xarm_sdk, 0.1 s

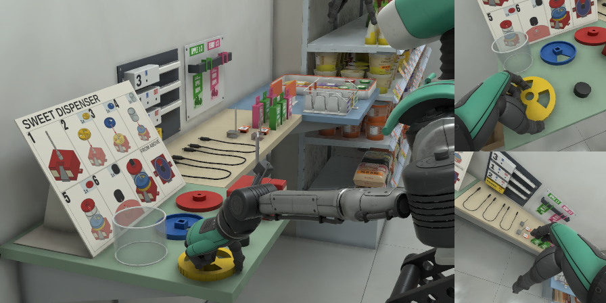R 406 -437 394, 0 0 -100, 100 0 0, 96, tips 15 -12 123, 21 106 124, 4 106 125, -13 107 122, -28 104 102. L 436 315 15, 4 -41 -91, -100 -10 0, 47, tips 15 -5 125, 15 -89 126, 6 -44 66, -9 -40 58, -21 -40 52. Base. Camera -23 1174 539, 43 -85 -30, -89 -45 -1
right.set_servo_cartesian([405.8, -437.0, 393.7, -180.0, 0.0, 90.0])
right.set_gripper_position(850)
right.move_thumb(14.9, -12.0, 123.1)
right.move_index(21.1, 105.6, 124.2)
right.move_middle(4.0, 106.3, 125.3)
right.move_ring(-12.5, 106.7, 121.6)
right.move_little(-28.1, 104.4, 102.2)
left.set_servo_cartesian([435.7, 315.2, 15.3, -179.8, -24.4, -84.6])
left.set_gripper_position(415)
left.move_thumb(15.1, -4.7, 124.5)
left.move_index(15.4, -89.0, 125.9)
left.move_middle(6.3, -44.1, 65.5)
left.move_ring(-9.4, -40.5, 57.6)
left.move_little(-21.3, -40.2, 52.3)
base.move(0.0, 0.0, 0.0)

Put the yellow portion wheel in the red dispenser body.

right.set_servo_cartesian([406.0, -437.1, 393.6, -180.0, 0.0, 90.0])
left.set_servo_cartesian([435.7, 315.2, 15.2, -179.8, -24.4, -84.6])
left.set_gripper_position(282)
left.move_thumb(16.8, -25.7, 123.5)
left.move_index(16.1, -69.4, 125.7)
left.move_middle(6.3, -45.1, 63.1)
left.move_ring(-10.4, -41.7, 56.4)
left.move_little(-21.1, -40.7, 51.7)
base.move(-0.1, 0.1, 0.0)
